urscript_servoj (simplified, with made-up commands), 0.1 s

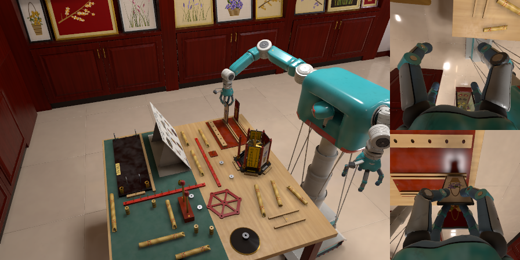R joints 72 98 -98 93 -76 62 -33, 372 -583 168, -1 -1 -100, -78 -63 1, 30, tips 0 -22 123, 21 0 123, 0 21 123, -21 0 123. L joints 97 106 -85 128 -69 88 -7, 315 403 343, -1 -1 -100, 67 -74 0, 106, tips 0 60 123, 59 0 123, 0 -60 124, -60 0 123. Torso joints 527. Base. Camera 1228 865 1178, -31 -74 -59, -92 40 -2
right: servoj([1.2516, 1.7045, -1.7033, 1.6238, -1.3296, 1.0796, -0.5813])
right: rq_move(195)
right: set_thumb([0.000, -0.022, 0.123])
right: set_index([0.021, 0.000, 0.123])
right: set_middle([0.000, 0.021, 0.123])
right: set_ring([-0.021, 0.000, 0.123])
left: servoj([1.6902, 1.8449, -1.4865, 2.2297, -1.2086, 1.5307, -0.1255])
left: rq_move(40)
left: set_thumb([0.000, 0.060, 0.123])
left: set_index([0.059, 0.000, 0.123])
left: set_middle([0.000, -0.060, 0.124])
left: set_ring([-0.060, 0.000, 0.123])
set_torso([0.527])
set_base([0.000, 0.000, 0.0000])

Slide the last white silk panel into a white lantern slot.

right: servoj([1.2516, 1.7054, -1.7035, 1.6280, -1.3322, 1.0773, -0.5773])
right: rq_move(198)
right: set_thumb([0.000, -0.020, 0.123])
right: set_index([0.020, 0.000, 0.123])
right: set_middle([0.000, 0.020, 0.123])
right: set_ring([-0.019, 0.000, 0.123])
left: set_thumb([0.000, 0.060, 0.124])
left: set_index([0.060, 0.000, 0.123])
left: set_ring([-0.060, 0.000, 0.124])
set_base([0.000, 0.000, -0.0001])
